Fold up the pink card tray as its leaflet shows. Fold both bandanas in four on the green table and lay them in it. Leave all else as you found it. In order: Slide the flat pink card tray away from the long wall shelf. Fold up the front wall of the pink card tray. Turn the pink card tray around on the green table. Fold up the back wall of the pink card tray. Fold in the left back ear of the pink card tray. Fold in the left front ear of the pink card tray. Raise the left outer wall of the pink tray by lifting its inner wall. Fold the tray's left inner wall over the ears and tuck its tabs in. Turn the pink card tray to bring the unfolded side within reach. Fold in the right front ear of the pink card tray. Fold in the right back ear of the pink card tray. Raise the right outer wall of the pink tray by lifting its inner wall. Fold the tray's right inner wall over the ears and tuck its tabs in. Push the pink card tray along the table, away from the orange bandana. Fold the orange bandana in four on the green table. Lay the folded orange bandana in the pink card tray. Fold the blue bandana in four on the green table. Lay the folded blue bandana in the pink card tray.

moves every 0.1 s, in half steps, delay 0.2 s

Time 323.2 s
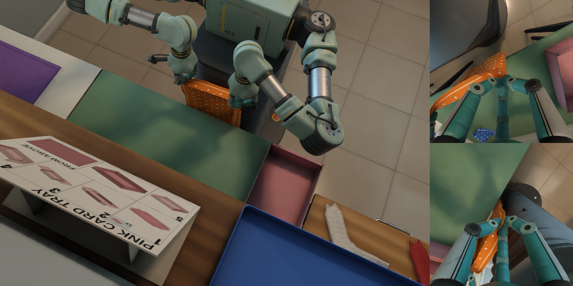C567 R476760418500600500543500590000t500493647i509502648m500503645e412691444 L522760396500600501591500458000t500509645i499495645m490499644e571718351

R465524471 L465526471
R467526468 L467528468
R470528467 L469528464
R471528463 L471528461
R472528462 L473528460
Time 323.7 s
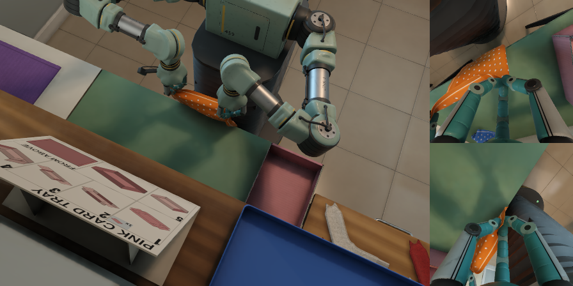C567 R468766411500600500543500590000t500493647i509502648m500503645e408696447 L514766390500600501590500457000t500509645i499495645m490499644e570721351

R473528460 L474530458
R474530458 L475530456
R475530456 L476530454497494501500
R476528454 L477530453497486501500
R477528453 L477528453500480500500
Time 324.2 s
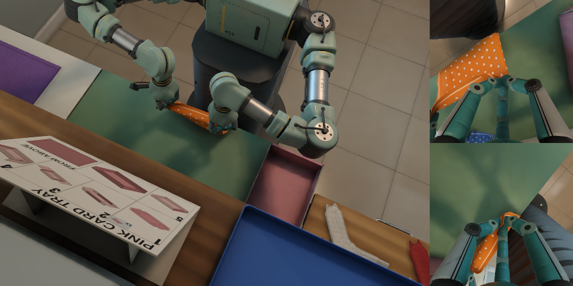C567 R461773402500600500543500590000t500493647i509502648m500503645e408701445 L507773380500600501591500457000t500509645i499495645m490499644e570724351

R479528453 L477528453500478500500
R477528453 L479528453500478500500
R477526453 L479526453497478501500
R476524454 L478524451497478501500
R478522455 L478522451499478502500
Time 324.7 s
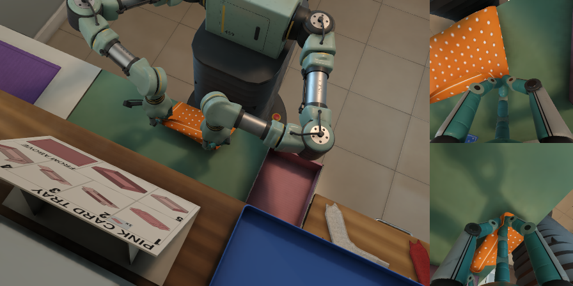C567 R456780391500600500543500590000t500493647i509502648m500503645e409705441 L502780369500600501596500472000t500509645i499495645m490499644e569728351

R478520455 L477522453500478500500
R477518453 L479520453500478500500
R477516453 L478518455500478500500
R479516453 L480514454499478502500
R479514456 L479512456497478501500
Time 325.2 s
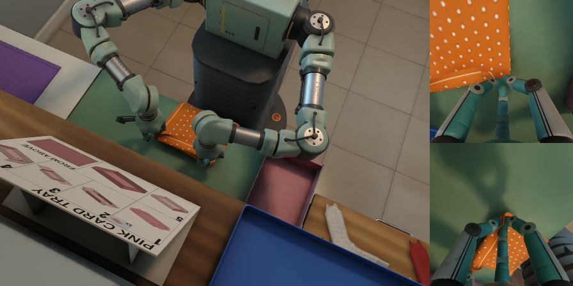C567 R450786378500600500543500590000t500493647i509502648m500503645e412710435 L496786356500600501600500491000t500509645i499496645m490499644e566732351

R480512459 L479512456497478501500
R480510459 L479510458498478499500
R479508461 L480510459500478500500
R481508462 L483508462500478500500
R482508464 L485508463499478502500
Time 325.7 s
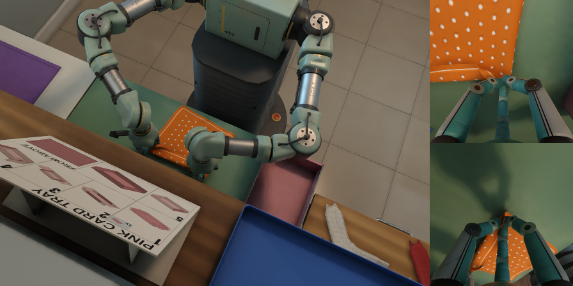C567 R445789369500600500543500590000t500493647i509502648m500503645e415712431 L491789347500600500600500507000t500509645i499496645m490499644e562733352

R486506466 L486506466499478502500
R486504470 L486504470500480500500
R491502482 L492502480498486499500
R495500493
L500498500
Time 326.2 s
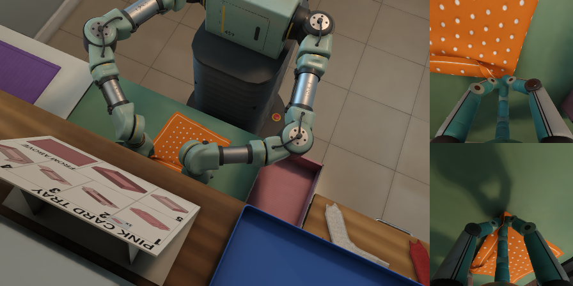C567 R442791361500600500543500590000t500493647i509502648m500503645e419715426 L488791339500600501597500523000t500509645i499496645m490499644e557734353

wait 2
Lt500482488i479516479m524510483
Lt500500497i500504494m506500495
Lt500521501i525489501m483487502
Lt500527501i531486502m476482503
R502496501500498500500 Lt500528502i532485503m473481504
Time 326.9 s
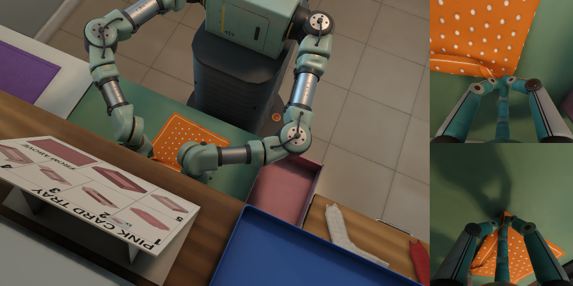C567 R441792360500600500543500590000t500493647i509502648m500503645e420715425 L487792338500600500597500525001t500510645i499496645m489500644e556734354

Li522490501m485488501
Lt500506500i511495500m494495500
hold
R503498504
hold
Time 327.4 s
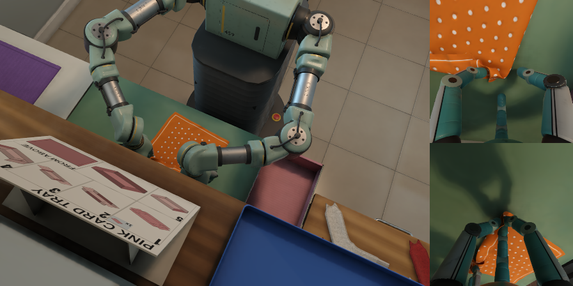C567 R441791360500600500543500590000t500493647i509502648m500503645e420715425 L487792338500600500597500525063t500540646i534481646m465480646e556734354

L502496501
L502494501
L501488503
L501482503
L501474503
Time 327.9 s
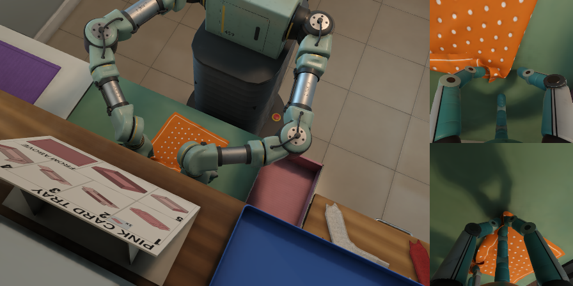C567 R441792360500600500543500590000t500493647i509502648m500503645e420715425 L487791338500600500597500525064t500540646i535480646m465480647e556734354

L502466501
L502456501
L503450504
L503448504
L501450503
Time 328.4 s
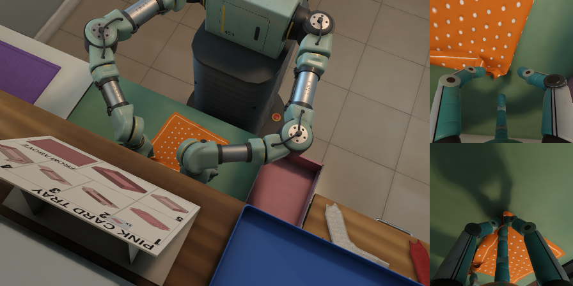C567 R441792360500600500543500590000t500493647i509502648m500503645e420715425 L487786338500600500597500525064t500540646i535480646m465480647e556730353

L502462501
L501478503
hold
hold
hold
